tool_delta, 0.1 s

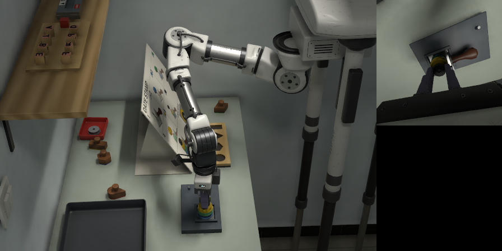R 15 1271 1317, 1 100 -1, 13 1 99, 27. Base. Camera 1351, -2 60 80, 100 3 0

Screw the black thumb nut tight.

R500500500500500553489 B500500500
